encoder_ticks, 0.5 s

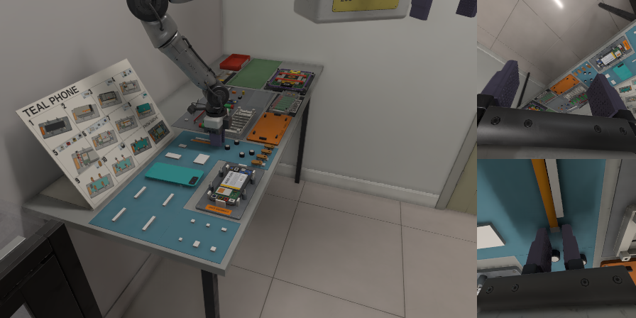R joints 19 83 -112 120 -4 -36 39, 37 -434 823, 0 0 -100, -84 55 0, 18. L joints 99 8 -82 96 100 -99 90, 444 -66 1290, 0 0 -100, 0 -100 0, 94. Torso joints 491. Base. Camera 1007 -599 1413, -80 20 -56, 24 97 0
2269,2994,778,3414,2006,1634,2490,18,3170,2138,1120,3141,3181,926,3067,94,491,0,0,2048

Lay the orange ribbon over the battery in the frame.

2329,2978,709,3399,1992,1637,2522,18,3170,2137,1120,3140,3181,926,3066,94,491,0,0,2048
